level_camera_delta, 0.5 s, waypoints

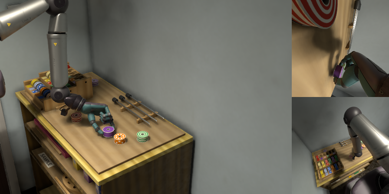R -153 752 1155, 52 57 -63, 74 7 67, 27, tips 15 17 124, 15 73 125, 7 44 71, -10 40 63, -21 39 57. Base. Camera 784, 0 46 89, 100 0 0

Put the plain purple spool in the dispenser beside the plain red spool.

R486436529507500506485t500507499i501493499m500500495r500501496l500501497 B500500500
